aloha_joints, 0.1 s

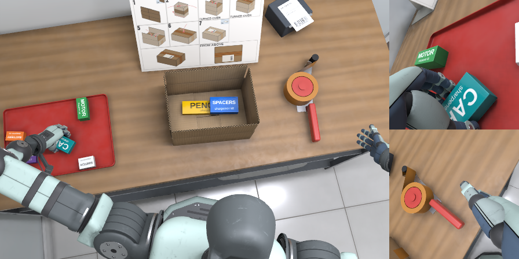R joints 150 99 41 116 64 -11 21, 438 -333 221, 31 88 -36, 43 -46 -77, 24, tips 46 87 62, 22 120 82, 4 127 88, -15 121 82. L joints 140 66 -48 91 -36 -15 -84, 298 545 18, -5 3 -100, -94 33 5, 41, tips 13 -13 105, 18 -67 105, 3 -66 105, -11 -65 102. Torso joints 782. Base. Camera 110 62 1222, 25 4 -97, 18 -98 1
[2.449, 1.151, -0.839, 1.597, -0.623, -0.268, -1.462, 0.51, 0.013, -0.013, 0.105, 0.018, -0.067, 0.105, 0.003, -0.066, 0.105, -0.011, -0.065, 0.102, 2.625, 1.728, 0.715, 2.022, 1.114, -0.187, 0.372, 0.30, 0.046, 0.087, 0.062, 0.022, 0.120, 0.082, 0.004, 0.127, 0.088, -0.015, 0.121, 0.082, 0.782, 0.000, 0.000, 0.000]

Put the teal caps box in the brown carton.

[2.470, 1.113, -0.875, 1.629, -0.633, -0.260, -1.448, 0.32, 0.013, -0.027, 0.103, 0.018, -0.059, 0.105, 0.003, -0.060, 0.104, -0.010, -0.063, 0.102, 2.625, 1.728, 0.716, 2.022, 1.116, -0.188, 0.371, 0.30, 0.047, 0.088, 0.062, 0.023, 0.120, 0.082, 0.004, 0.129, 0.085, -0.015, 0.121, 0.082, 0.782, 0.000, 0.000, 0.000]
